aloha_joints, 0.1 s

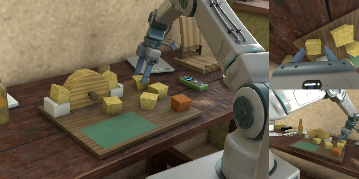R joints 14 59 -5 60 22 64 76, 716 -125 67, 6 27 -96, -97 23 0, 69. Torso joints 463. Camera -338 581 569, 77 -50 -40, -52 -85 5
[0.242, 1.024, -0.080, 1.055, 0.391, 1.114, 1.334, 0.63, 0.463]

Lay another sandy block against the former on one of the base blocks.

[0.248, 1.049, -0.073, 1.061, 0.400, 1.083, 1.318, 0.63, 0.463]
